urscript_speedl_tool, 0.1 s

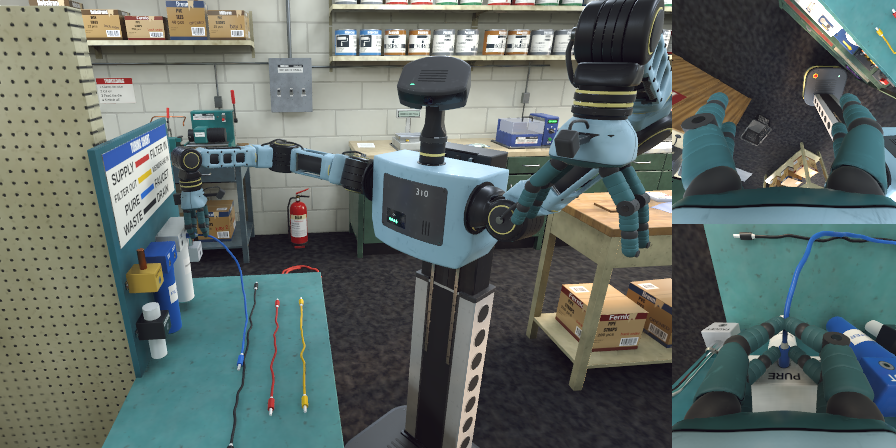R -406 474 1170, 4 100 1, 13 0 -99, 0, tips 19 -5 132, 19 7 131, -19 12 131, -19 -11 130. L 300 195 497, 0 100 0, -65 0 76, 112, tips 19 66 131, 19 -66 131, -19 -66 131, -19 66 131. Base. Camera 724, 0 36 93, 100 0 0

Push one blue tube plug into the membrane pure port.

speedl(in_tool([0.000, 0.000, 0.000, 0.00, 0.00, 0.00]), a=5) # right
rq_move(254) # right
set_thumb([0.000, 0.000, 0.000]) # right
set_index([0.000, 0.000, 0.000]) # right
set_middle([0.000, 0.000, 0.000]) # right
set_ring([0.000, 0.000, 0.000]) # right
speedl(in_tool([0.000, 0.000, 0.000, 0.00, 0.00, 0.00]), a=5) # left
rq_move(0) # left
set_thumb([0.000, 0.000, 0.000]) # left
set_index([0.000, 0.000, 0.000]) # left
set_middle([0.000, 0.000, 0.000]) # left
set_ring([0.000, 0.000, 0.000]) # left
set_base([0.000, 0.000, 0.00])
